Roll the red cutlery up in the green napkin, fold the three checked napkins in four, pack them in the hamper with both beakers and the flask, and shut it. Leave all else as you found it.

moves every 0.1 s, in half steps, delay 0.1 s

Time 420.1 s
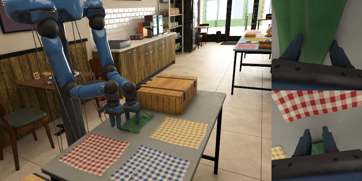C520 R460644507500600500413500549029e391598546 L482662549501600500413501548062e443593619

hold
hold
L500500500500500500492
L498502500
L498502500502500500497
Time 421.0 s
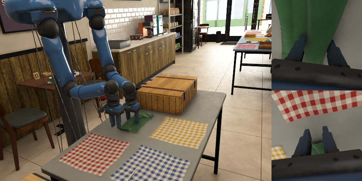C520 R460644507500600500413500549029e391598546 L482662549501600500413501548051e443592618

L500502502500500500497
L500502502500500500490
hold
L498502502502500500492
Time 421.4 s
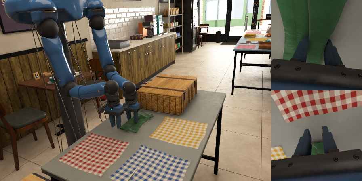C520 R460644507500600500413500549029e391598546 L482662549501600500413501548038e443593619

hold
hold
hold
L500496500500500500492
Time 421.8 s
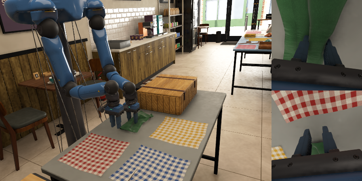C520 R460644507500600500413500549029e391598546 L481662549501600500413501548036e443593619

L500492500
L500490500
L500488500
L500488500500500500492
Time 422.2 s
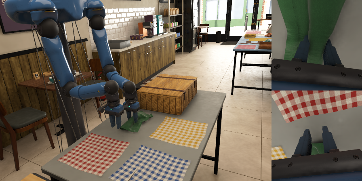C520 R460644507500600500413500549029e391598546 L481660549501600500413501548035e443593619

L500490500
hold
hold
L500498500
hold
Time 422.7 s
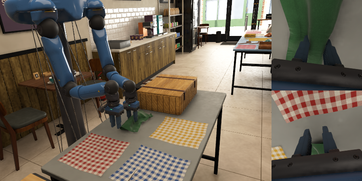C520 R461644507500600500413500549029e391598546 L481659549501600500413501548034e443593619

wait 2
L495496503
L493494505
L493494505
L493492505
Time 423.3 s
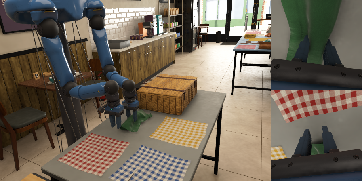C520 R461644507500600500413500549029e391598546 L481658550501600500413501548034e442593620

L491492504
L491494504
L493494505
L493492505
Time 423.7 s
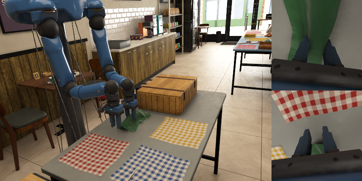C520 R460644507500600500413500549029e391598546 L479657551501600500412501548034e441594621

L493492505
L493492505
L491494504
L493496503
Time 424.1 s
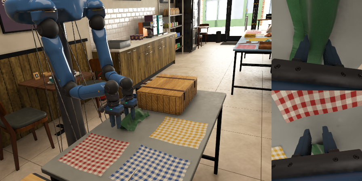C520 R460644507500600500413500549029e391598546 L477655552501600500413501548034e440594622

L496496501
hold
hold
hold
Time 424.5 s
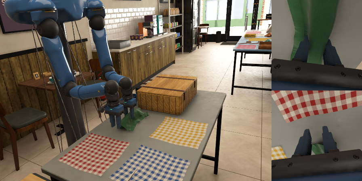C520 R460644507500600500413500549029e391598546 L476655552501600500413501548034e439595623

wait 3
L491492504
L481486510
L477484513
L474482515
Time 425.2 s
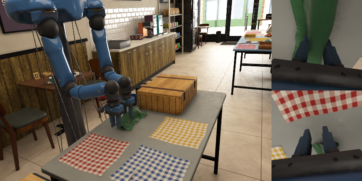C520 R461645507500600500413500549029e391598546 L474653553501600500412501548034e438595624

L474482515
L474482515
L474482515
L474482515
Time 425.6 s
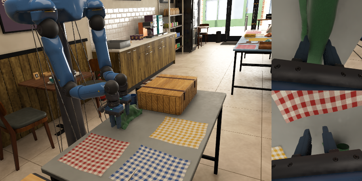C520 R460644507500600500413500549029e391598546 L468649556501600500412501548034e435597629

L472482515
L472484515
L472486517500500500500
L472486515
